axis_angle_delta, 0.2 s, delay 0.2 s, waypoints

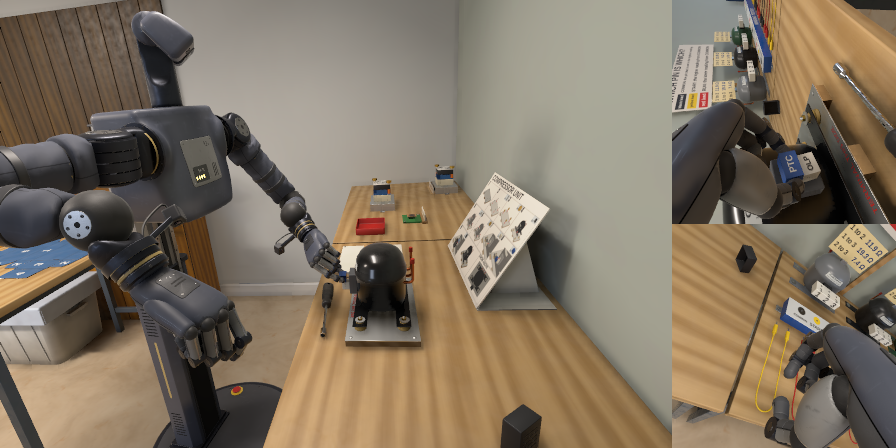R 430 -480 233, 0 0 -100, 100 0 0, 10, tips 17 29 106, 17 65 108, 6 43 75, -10 40 66, -22 39 60. L 459 7 108, 74 8 -67, -16 99 -6, 14, tips 15 -27 124, 16 -66 125, 7 -45 63, -10 -43 56, -22 -42 51. Base. Camera 712 -806 538, -28 90 -32, 96 27 -8

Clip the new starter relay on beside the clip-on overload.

right position: 0.1 0.0 0.0; gripper: 1.1; thumb: 0.0 0.0 0.0; index: 0.0 0.0 0.0; middle: 0.0 0.0 0.0; ring: 0.0 0.0 0.0; little: 0.0 0.0 0.0
left position: 0.5 0.1 0.0; gripper: 0.0; thumb: 0.1 -1.0 -0.2; index: 0.1 1.0 -0.3; middle: 0.0 0.0 0.0; ring: 0.0 0.1 0.0; little: 0.0 0.0 0.0
base: 0.0 0.0 0.0
